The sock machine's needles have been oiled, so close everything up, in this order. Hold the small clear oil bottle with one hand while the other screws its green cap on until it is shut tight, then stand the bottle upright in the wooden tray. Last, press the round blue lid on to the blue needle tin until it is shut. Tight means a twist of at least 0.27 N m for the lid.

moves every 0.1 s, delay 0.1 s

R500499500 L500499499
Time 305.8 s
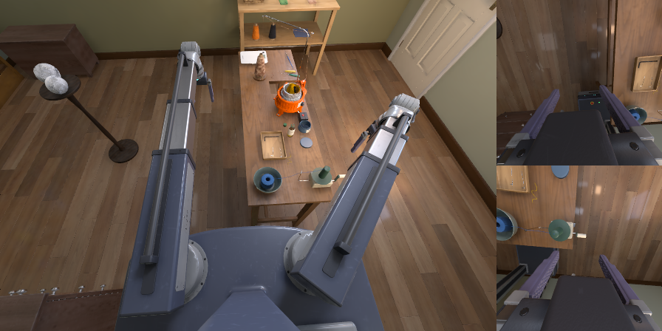C561 R622676363500600500600500505080e606613342 L447676439500600500600500505080e448613413

R498499507502501499500 L508499500501501499500
R496499517505502498500 L521499501504504497500
R494498529509503498500 L535498503506507495500
R493497539512504497500 L546497503508508494500
R492495545513505497500 L553496503509509494500
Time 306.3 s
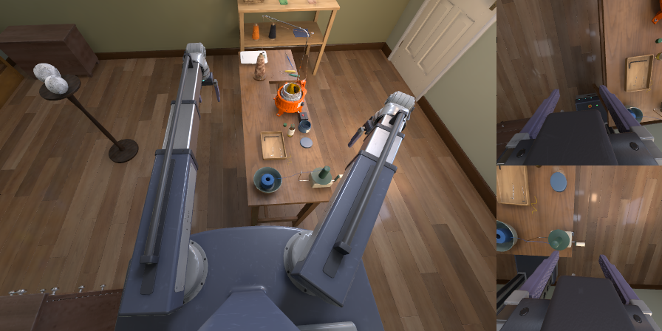C561 R620675376505599513600495499080e603613346 L463675440507599509600493494080e456613410

R490494546514505497500 L553495503510509494500
R491492546514505497500 L553494504510509494500
R491490545514505497500 L554493504510510494500
R491489546514505497500 L554492503510510495500
R491487546514505498500 L554491503510509495500
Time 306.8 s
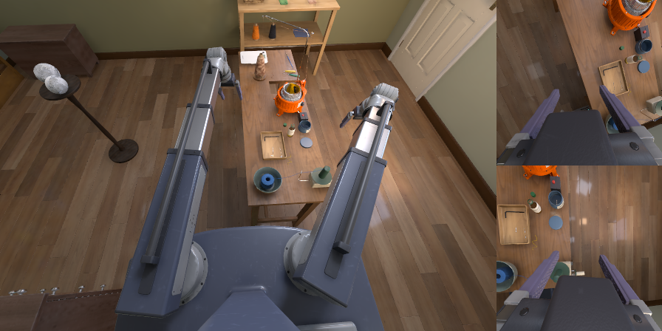C561 R616672398512594534599492489080e596613355 L488673441519596522596487477080e473613402

R491486545514504498500 L553490503511509495500
R491485544514504498500 L553490503511509495500
R491483544514504498500 L552489503511509495500
R491482545515504499500 L553488504511508496500
R491481544515504499500 L552487503512508496500
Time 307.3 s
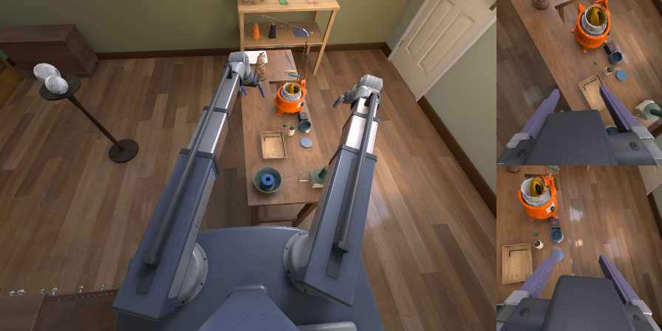C561 R612665422518582554598492480080e590613365 L516669443531588536590485460080e491613396

R491480544515504499500 L553486503512508496500
R491479544514504499500 L552485503512508496500
R491478544514504499500 L552484503512508497500
R491477543515503499500 L551484503512508497500
R491475543515503499500 L551483503513507497500
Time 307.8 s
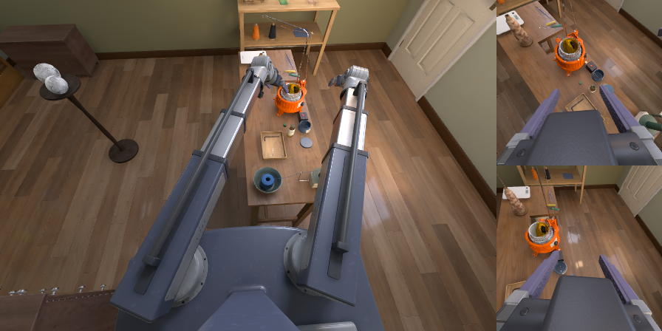C561 R608655445524566571596497471080e584613377 L544662444542577548583490445080e509613390

R491475541514503500500 L549483502512506498500
R491476538513502500500 L546483502511506498500
R492479532511502500500 L540484502510505498500
R494482525509502500500 L531487501508504499500
R495487517506501500500 L520491500505503499500
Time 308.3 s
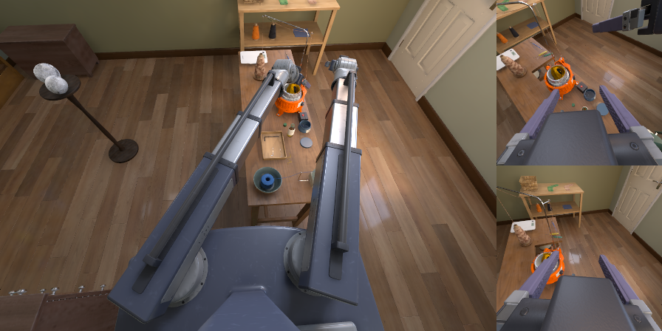C561 R604644465527549583594503467080e580613388 L567654445549565558576500435080e524613387

hold
L500497499
hold
L499498499
hold
hold
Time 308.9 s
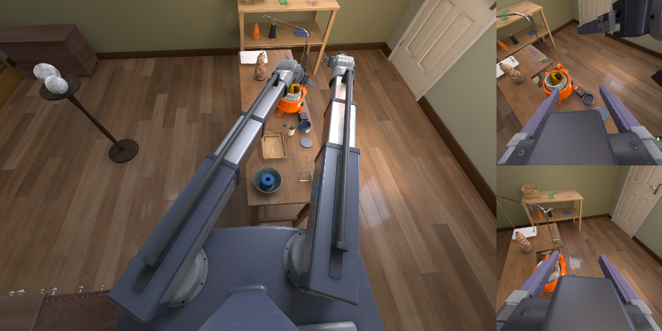C561 R604643466527548584594504467080e580613389 L568654445550564558576499435080e525613386

R499498499
R499497498
hold
R499498499 L499498499501500500500
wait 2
R499500499 L499501499
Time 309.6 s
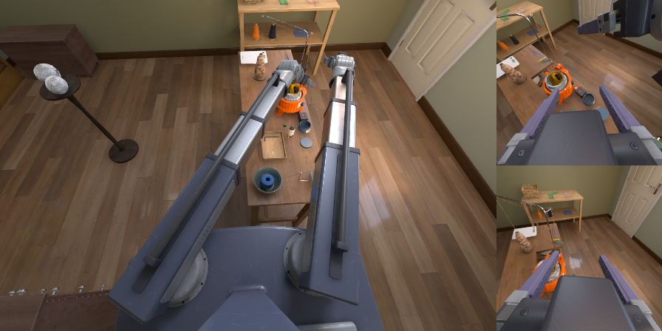C561 R604643466527548584594504467080e580613389 L568654445550564558576500435080e525613386

R499503499e500506499 L499504499e500506500
R499507499e500510500 L499508500e500510500
R499511499e500513500 L499512500e500513500
R499515499e500517500 L499515499e500517500
R499518499e500520500 L499519499e500520500
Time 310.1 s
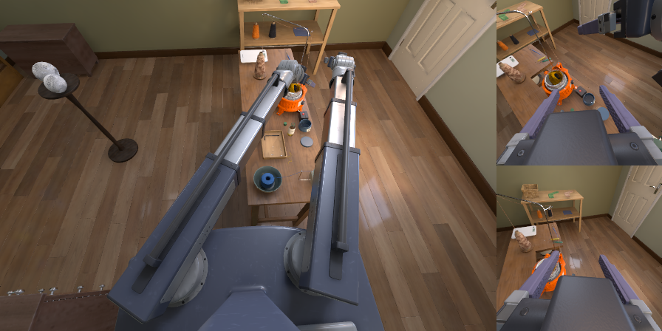C561 R604643466527547584594504467080e580614389 L568654445550564558576500435080e525614386

R499521499e500522501 L499522499e501522501
R499525500e500523501 L500525500e502523502
R499528500e501523503 L500528499e502523503
R499526499e501523502 L499527499e502523502
R499524499e500523500 L499525499e501523501
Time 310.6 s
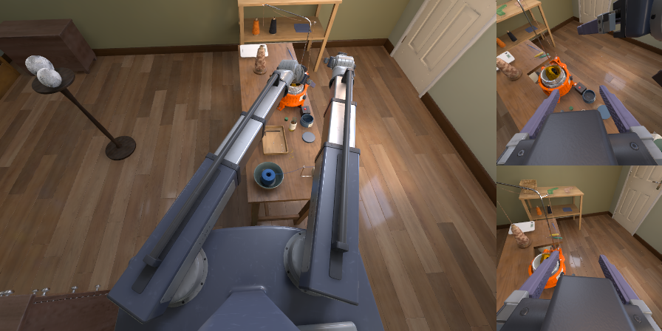C561 R604644466527549583594504467080e580613390 L569654445549565557576500435080e526613387

R499524499502500499500e500523500 L499525499e500523501
R499524499e500523500 L499525499e500523501
R499525499e500523500 L499526499e501523501
R500524499e501523501 L499525499e501523501
R500524499e501523501 L499525500e501523501
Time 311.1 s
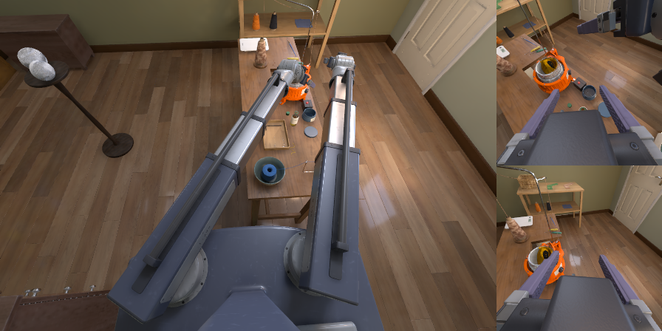C561 R604644466527549583594503467080e580614390 L568654445549566557576500435080e526614387

R499524499e500523501 L499525500e501523501
R499525500e500523501 L499526499e501523501
R499525500e500523501 L499525499e501523500
R499523499e500523500 L499524499e500523500
R499523499e500523499 L499524499e500523500
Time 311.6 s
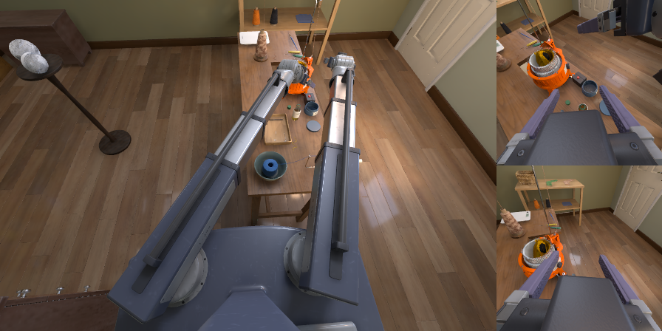C561 R604644466527549583594503467080e580614390 L569654445549566557576500435080e526614387

R499524499e500523500 L499525499e500523501
R499525499e501523501 L500525500e501523501
R499525499e500523500 L500525500e501523501
R499524499e500523501 L499525499e501523500
R500524500e500523500 L499525499e500523500
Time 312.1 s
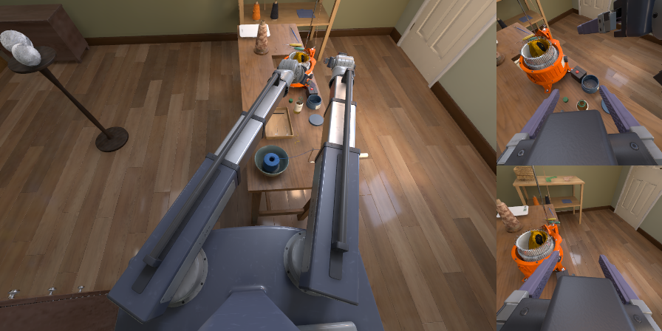C561 R604644466527549583594503467080e580614390 L569654445549566557576500435080e526614387

R499523500e501523500 L499524499e500523500
R499525499e501523501 L499526500e501523501
R499524499e500523500 L499524499e500523501
R500524499e500523500 L499525499e500523500
R500523500e500523500 L499524499e500523500
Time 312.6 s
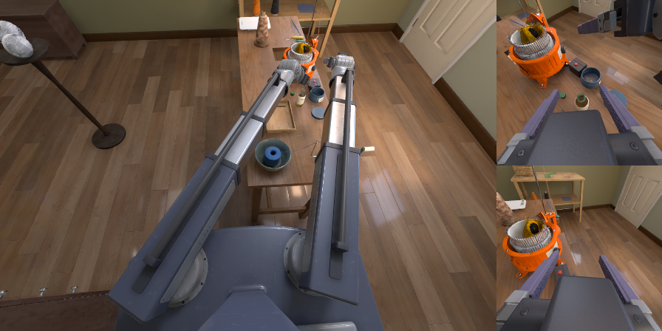C561 R604644466527549583594503467080e580614390 L568654445549565557576500435080e526614387

R499524499e500523500 L500525500e501523501
R499524499e500523500 L500525500e501523501
R499525499e500523500 L499525499e501523501
R499524500e500523501 L499525499e500523500
R499523500e500523500 L499524499e500523500
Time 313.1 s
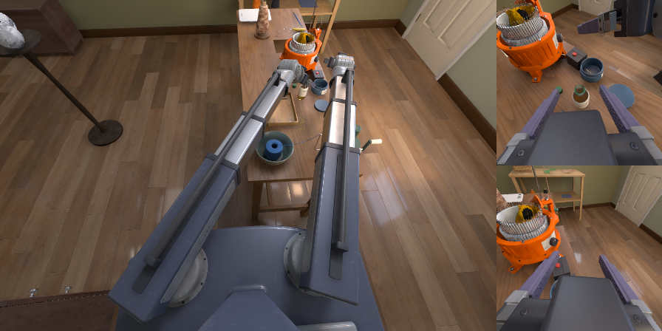C561 R604644466527549583594503467080e580614390 L568654445549565557576500435080e526614387

R499520499e500523499 L500521500e499523499
R500516499e500522498 L499517499e499522498
R500512499e500516499 L499512499e499516499
R500508500e500510500 L499508499e500510500
R499503499 L500503500
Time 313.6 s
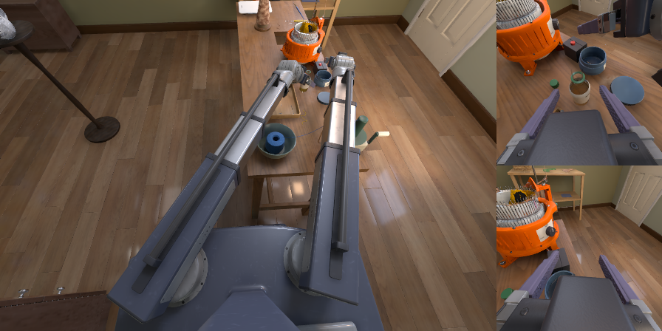C561 R604643466528547584594503467080e580613389 L568653445550564558576500435080e525613386

hold
R499498499
hold
hold
L503499504
L507499508500500500460
